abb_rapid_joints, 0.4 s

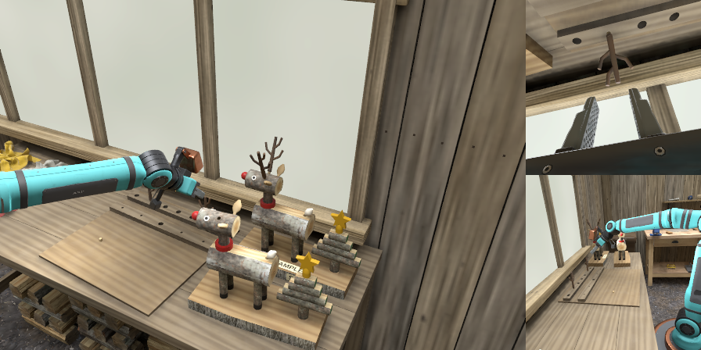R joints 21 -8 107 25 41 -36, 695 -174 184, 71 3 -71, -4 100 0, 37. Base. Camera -168 -979 930, 73 47 -50, 55 -84 1
MoveAbsJ [20.7,-8.3,107.2,24.6,41.1,-35.9], vmax, fine, tool0;
g_MoveTo 37.5;
Set_base [0.0,0.0,0.0];

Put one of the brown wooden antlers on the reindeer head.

MoveAbsJ [20.2,-7.5,107.2,24.8,40.1,-36.0], vmax, fine, tool0;
Set_base [0.0,0.1,0.0];
